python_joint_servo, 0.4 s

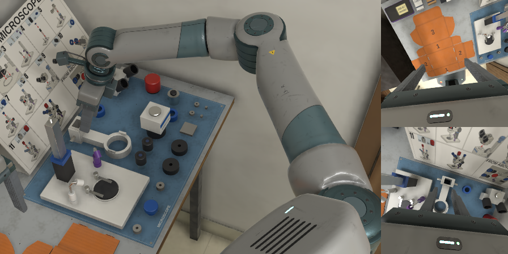R joints 91 49 -102 78 91 -64 10, 751 -383 888, 24 11 -96, 34 -94 -2, 44. L joints 98 18 -78 94 -81 104 -102, 589 32 1092, 0 0 -100, 0 -100 0, 128. Torso joints 690. Base. Camera 31 258 1969, 35 -54 -77, -84 -55 0
right.servo_j([1.590, 0.848, -1.785, 1.358, 1.595, -1.110, 0.173])
right.gripper.move(0.044)
left.servo_j([1.708, 0.321, -1.362, 1.644, -1.421, 1.811, -1.787])
left.gripper.move(0.128)
torso.move(0.690)
base.move(0.000, 0.000, 0.000)

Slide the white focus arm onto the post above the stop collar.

right.servo_j([1.562, 0.810, -1.809, 1.332, 1.530, -1.100, 0.341])
